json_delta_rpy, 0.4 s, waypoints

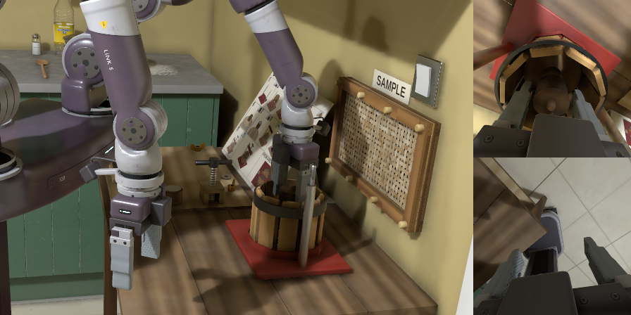R 312 -159 142, 0 0 -100, 0 -100 0, 94. L 472 261 125, 0 1 -100, -77 64 1, 62. Base. Camera 653 -962 624, -23 92 -33, 96 26 7

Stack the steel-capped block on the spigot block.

{"right": {"position": {"x": -0.3, "y": -0.1, "z": 0.1}}, "left": {"position": {"x": -7.2, "y": 3.6, "z": 57.3}}}
